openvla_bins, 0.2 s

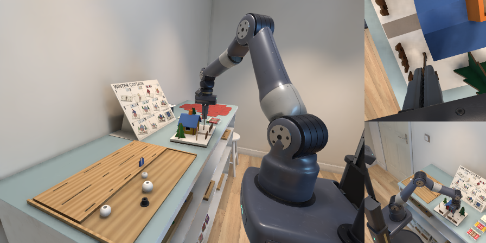R 124 -27 972, -3 95 30, -95 -12 30, 2. Base. Camera 356, 3 -95 -30

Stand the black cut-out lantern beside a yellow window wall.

128 132 129 128 128 128 1 128 128 128
